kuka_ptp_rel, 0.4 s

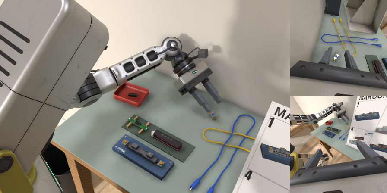R joints -9 48 50 127 -60 91 -34, 308 -289 199, 40 82 -41, 90 -44 0, 110. L joints 61 18 -31 47 -90 81 -72, 621 105 55, 14 -83 -54, -99 -17 0, 40. Torso joints 304. Base. Camera 71 -372 759, 40 61 -69, 82 -57 -3

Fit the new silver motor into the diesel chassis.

L: PTP_REL {A1 -4.11, A2 0.39, A3 -0.23, A4 3.34, A5 -1.14, A6 -4.94, A7 1.74}
